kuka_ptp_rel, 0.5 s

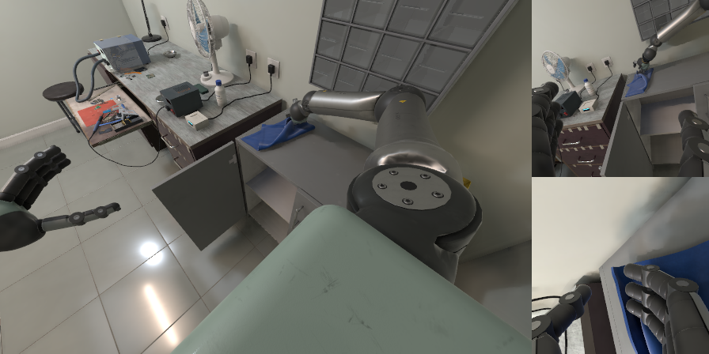R joints 71 75 -93 73 -26 -39 -75, 611 -763 849, 50 -66 -57, -61 20 -77, 38, tips 0 -42 145, 23 13 146, 0 13 146, -23 13 147. L joints 32 46 -20 117 -49 19 128, 527 50 1088, 22 -97 -8, -89 -16 -43, 126, tips 0 76 145, 23 -74 147, 0 -74 147, -23 -74 147. Torso joints 671. Camera 108 -54 1392, 45 -44 -78, -69 -72 0

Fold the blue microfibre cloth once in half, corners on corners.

R: PTP_REL {A1 2.22, A2 -6.60, A3 4.09, A4 -9.02, A5 -1.38, A6 1.60, A7 1.18}
R: GRIP(37.8)
L: PTP_REL {A1 -0.16, A2 0.10, A3 0.16, A4 0.31, A5 0.07, A6 -0.05, A7 0.12}
